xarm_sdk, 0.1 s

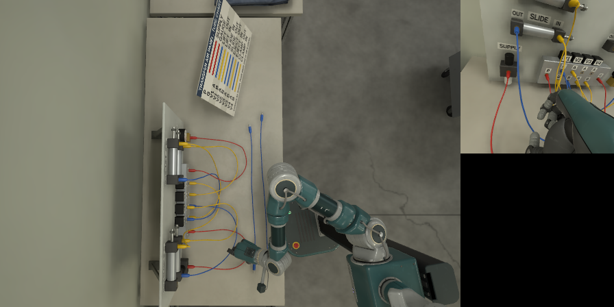R 499 -99 132, 26 29 -92, 79 -61 3, 12, tips 17 28 107, 18 66 108, 7 43 74, -10 40 66, -22 39 59. Camera 467 -437 1320, -1 -7 -100, -98 18 0
arm.set_servo_cartesian([498.9, -99.3, 131.5, 178.3, -22.6, 53.0])
arm.set_gripper_position(105)
arm.move_thumb(17.5, 27.9, 106.8)
arm.move_index(17.6, 66.0, 107.7)
arm.move_middle(6.6, 43.4, 74.2)
arm.move_ring(-10.1, 40.1, 65.6)
arm.move_little(-21.6, 39.1, 59.4)

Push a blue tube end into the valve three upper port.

arm.set_servo_cartesian([487.5, -78.1, 109.1, 180.3, -23.0, 61.7])
arm.set_gripper_position(108)
arm.move_thumb(17.4, 27.8, 106.8)
arm.move_index(17.6, 66.3, 107.7)
arm.move_middle(6.6, 43.3, 73.6)
arm.move_ring(-10.1, 40.1, 65.8)
arm.move_little(-21.0, 39.0, 58.5)
